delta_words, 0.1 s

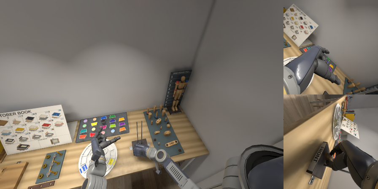R -24 796 314, -14 67 73, -98 0 -19, 6, tips 15 32 124, 16 61 125, 7 45 62, -10 43 56, -22 42 51. L -174 555 286, 44 34 83, 88 0 -47, 72, tips 15 12 123, 15 -105 124, 6 -43 75, -10 -40 66, -22 -39 59. Base. Camera 1633, 0 69 73, 100 0 0

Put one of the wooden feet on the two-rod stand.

R down 2 tipaway 0 close 6t502518494i504480493m500500501r500500500l500500500 L right 0t500500500i500500500m500500499r500500500l500501500 B500500500
